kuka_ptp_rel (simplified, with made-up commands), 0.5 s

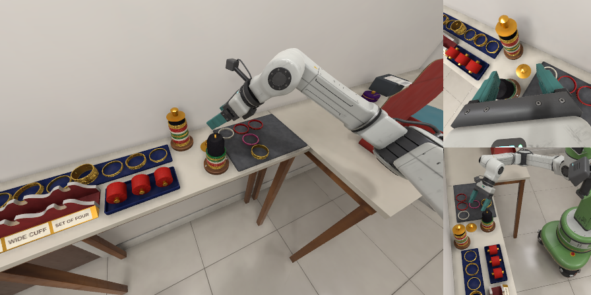R joints 80 65 -72 110 -108 70 -2, 838 -126 1073, 64 28 -71, 41 -91 1, 78. Torso joints 450. Base. Camera 504 143 1373, 53 -45 -72, -64 -77 0

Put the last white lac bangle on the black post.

PTP_REL {A1 -3.08, A2 -5.01, A3 -1.58, A4 -23.43, A5 9.17, A6 -5.60, A7 -30.69}
